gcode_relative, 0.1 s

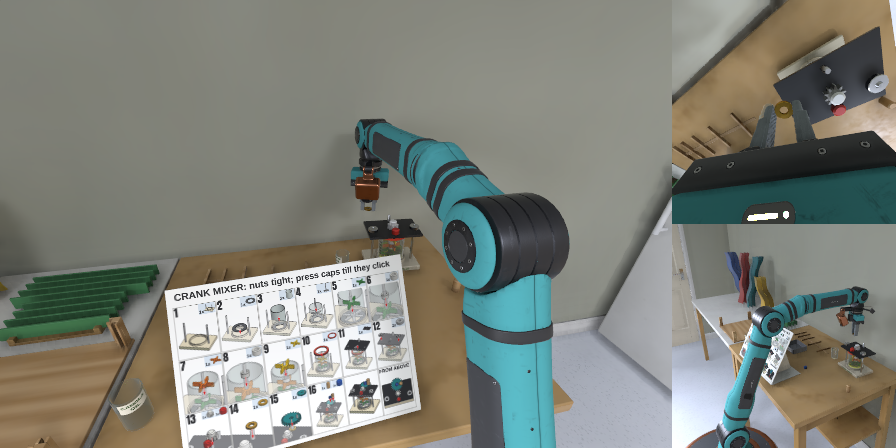R 815 212 993, 0 1 -100, -10 -99 -1, 24. Base. Camera -66 252 1393, 88 6 -47, 7 -100 -1

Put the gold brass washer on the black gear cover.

G91 G1 X4.6 Y-13.4 Z-2.5 A-0.1 B0.1 C-0.4 S0.0
